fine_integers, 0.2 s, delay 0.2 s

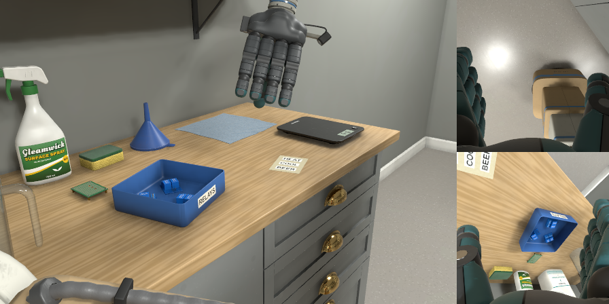R 443 -470 195, 26 29 -92, 6 95 31, 156, tips 0 -96 181, 43 93 184, 14 93 184, -14 93 184, -43 93 184. L 653 241 -12, 0 0 -100, 0 -100 0, 156, tips 0 97 180, 43 -93 183, 14 -93 183, -14 -93 183, -43 -93 183. Camera 533 357 382, -2 -93 -36, -100 3 -3
44316,-47030,19517,1448,28547,4432,15640,0,-9586,18061,4273,9290,18366,1424,9290,18366,-1424,9290,18366,-4273,9290,18366,65335,24127,-1175,-31399,-8,40,15640,0,9661,18023,4273,-9339,18343,1425,-9339,18343,-1424,-9339,18343,-4273,-9339,18343

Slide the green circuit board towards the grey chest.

50580,-43779,22053,3820,24264,8260,15640,0,-9581,18064,4273,9284,18368,1425,9284,18368,-1424,9284,18368,-4273,9284,18368,65351,24135,-1191,-31407,-9,17,15640,0,9662,18023,4273,-9339,18342,1425,-9340,18342,-1424,-9339,18342,-4273,-9339,18342
